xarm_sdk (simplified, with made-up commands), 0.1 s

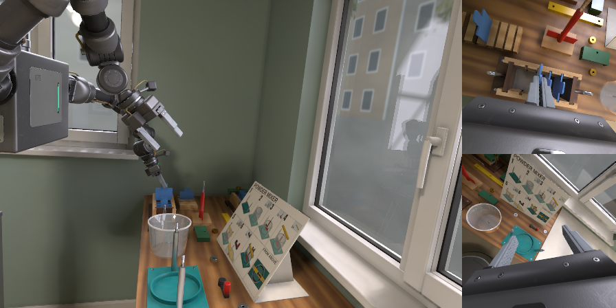R 511 -157 463, 69 16 -70, 65 -58 50, 90. L 480 431 159, 50 6 -86, 12 -99 1, 3. Base. Camera 565 -1027 580, 15 97 -16, 99 -14 10
right.set_servo_cartesian([511.2, -156.9, 463.1, 144.8, -30.4, 67.8])
right.set_gripper_position(695)
left.set_servo_cartesian([479.6, 431.1, 159.1, 179.6, -30.2, 7.1])
left.set_gripper_position(24)
base.move(0.0, 0.0, 0.0)

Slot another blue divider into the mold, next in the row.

right.set_servo_cartesian([511.1, -156.9, 463.2, 144.8, -30.4, 67.8])
left.set_servo_cartesian([478.8, 431.1, 153.8, 179.6, -30.3, 7.2])
left.set_gripper_position(3)
